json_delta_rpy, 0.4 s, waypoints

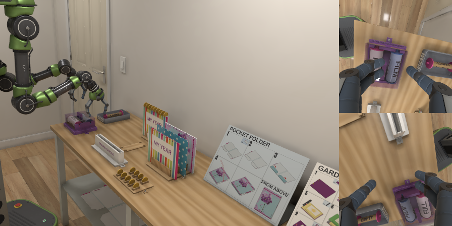R 421 -359 169, 0 0 -100, -82 57 0, 75, tips 0 -47 145, 12 45 147, -12 45 147. L 516 -108 190, 8 1 -100, 97 -25 7, 42, tips 0 30 145, 12 -29 146, -12 -29 146. Base. Camera -878 -1596 825, 82 46 -34, 51 -86 5

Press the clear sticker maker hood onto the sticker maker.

{"done": true}
